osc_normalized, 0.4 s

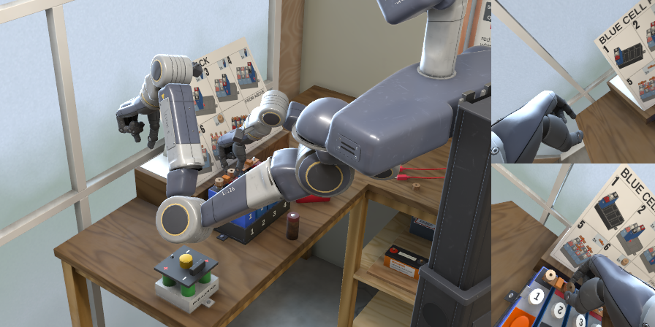R 553 84 150, 0 0 -100, 96 28 0, 6, tips 15 32 124, 16 62 126, 7 45 63, -10 43 56, -22 41 51. L 547 334 324, 0 0 -100, -97 -26 0, 14, tips 15 -26 125, 15 -67 125, 6 -44 74, -10 -40 66, -22 -39 59. Base. Camera -666 954 1085, 68 -51 -52, -60 -80 1

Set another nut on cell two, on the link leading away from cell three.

[0.001, 0.000, -0.007, 0.000, 0.000, 0.000, 0.73, -0.018, -0.101, 0.019, -0.001, 0.099, 0.021, 0.000, 0.000, 0.016, 0.002, -0.003, 0.014, -0.002, -0.003, 0.010, 0.000, 0.000, 0.000, 0.000, 0.000, 0.000, 0.71, 0.000, 0.000, 0.000, 0.000, 0.000, 0.000, 0.000, 0.000, 0.000, 0.000, 0.000, 0.000, 0.000, 0.000, 0.000, 0.000, 0.000, 0.000]
